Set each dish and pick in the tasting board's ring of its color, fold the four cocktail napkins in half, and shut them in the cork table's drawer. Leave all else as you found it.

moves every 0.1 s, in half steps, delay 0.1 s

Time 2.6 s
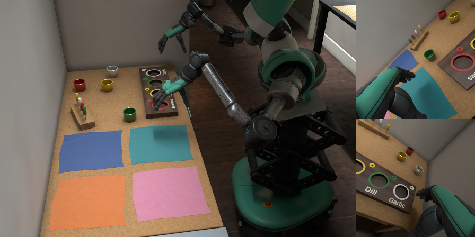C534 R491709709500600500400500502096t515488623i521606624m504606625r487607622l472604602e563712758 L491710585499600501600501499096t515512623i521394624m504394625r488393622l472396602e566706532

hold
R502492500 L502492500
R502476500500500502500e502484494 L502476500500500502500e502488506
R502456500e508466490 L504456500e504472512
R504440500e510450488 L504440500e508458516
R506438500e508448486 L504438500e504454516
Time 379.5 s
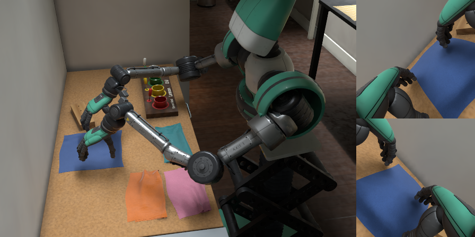C534 R420725572500600500407500463080t515499624i521594625m504594626r487594622l472596607e508695632 L426725530501600500599499489080t515501624i521405625m504406625r487405622l472404607e516695477

R461546519 L459546519
R474542511 L474542513
R489532505 L487532504
R498522502 L496522501
R500510500
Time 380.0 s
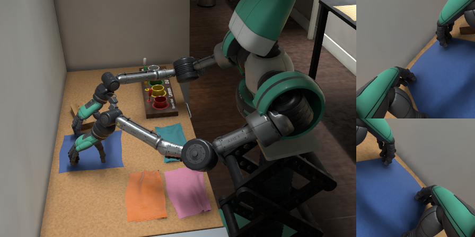C534 R411735577500600500407500463080t515499624i521594625m504594626r487594622l472596607e506696629 L417735535499600500599501489080t515501624i521405625m504406625r487405622l472404607e513693487

L500504498
L500500498
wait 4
R502498500
hold
hold
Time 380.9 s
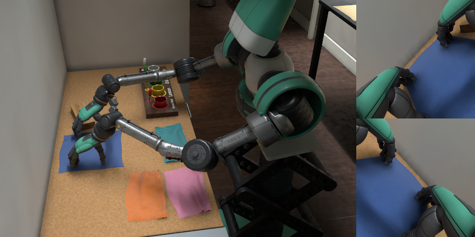C534 R411736577500600500407500463080t515499624i521594625m504594626r487594622l472596607e506696629 L417736535499600500599501490080t515501624i521405625m504406625r487405622l472404607e513693487

hold
R500500500 L500502500
R500504498 L500504500
R500506498 L502506500
R502508500 L502506500
R500508500 L500508500
R502510500m500501500 L500508500
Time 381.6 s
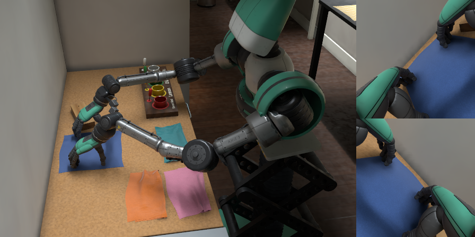C534 R411737577500600500407500463080t515499624i521594625m504594626r487594622l472596607e506696628 L417737535499600500599501490080t515501624i521405625m504406625r487405622l472404607e514694487

R500510500 L500510500
Lm500499501
R500510500
hold
Lm500498501
Rm501501500
R500512500
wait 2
Rt500505500i500494500m500495501r500496500l500488503 Lt501494500i500506500m500505500r500505500l500502501
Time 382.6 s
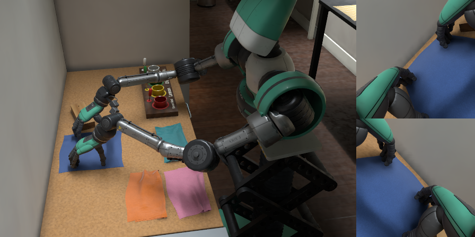C534 R411737577499600500407499463080t515499624i521594625m504594625r487594622l472596607e506696628 L417737536498600500599502490080t515501624i521405625m504407625r487405622l472404607e514694487

R500510500
Rr500496500l500489502 Li500506500
Rt500506500i500494500m500495500r500496500l500494500 L500510500t500493500i500506500m500505500r500505500l500504502
Ri500494500m500495500r500496500l500496500 Lt500493500i500506500m500505500r500505500l500504502
Rt500506500m500499500r500496500l500496500 Lt500493500i500506500m501501500r500505500
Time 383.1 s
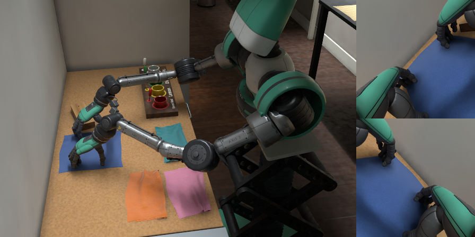C534 R411737577499600500407499463073t515501624i521586625m504593625r487589622l472582609e506696628 L416737536498600500599502489072t515498624i521414625m503407625r487412622l472408608e514694487

Rt500507500i500495500r500495500l500495500 Lt500492500i500506500r500505500l501506501
Ri500495500r500495500 Lr500505500l500504500
R500512500t501507500r500495500l500495500 L500510500t501492500i500505500r500505500l500502500
Rt501507500i500495500r500495500l500495500 Li500505500r500505500l499498499
Rt501508500r500495500l501495500 Lt501493501r500505500l499497498
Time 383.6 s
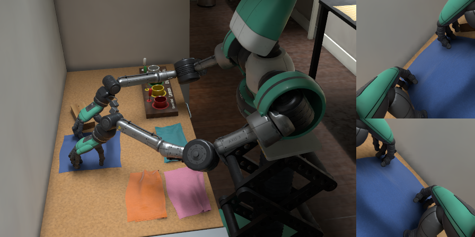C534 R411737577499600500407499463069t514504624i521583625m504593625r487582622l472575609e506696628 L416737536498600500599502490066t514493624i521417625m504407625r488419622l473418611e514694487

R500510498i500495500r500495500l501495500 Lt501493501i500505500r500505500l499497498
Rt500503500r500495500l500495500 L500510500i500505500r500505500l499496498
Rt501506501i500497500m500498500r500504500l500513500 Li500505500r500505500l499492498
Rt501514500i500493500m501496500r500505500l500514500 Lt501499500r500505500
R502512500t502522499i500490499m501494500 L500510500i500505500r500505500
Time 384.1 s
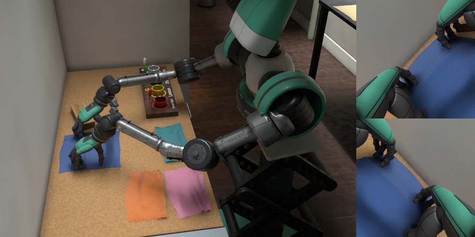C534 R411737577499600500407499463065t514507624i521582625m503592625r487578622l472576610e506696628 L417737536499600500599501490063t514492624i521419625m504408625r488427622l473414610e514694487

R500512500t502524498i500489499m500494500 Lr500505500
R500512500500500498500t502523497i499489499m500494500r500498500l500498500 Lt501499500i500505500r500505500
Rt502521497i499491499m500492500r500495500l500495500 Lr500505500
R498510500t501515497i500492499m500490500r500492500l500493500 Lt501498500i500501500r500499500
Rt500509498i500492499m500490500r500492500l500493500 L500512500t502490500i500504499m500503500r500486500
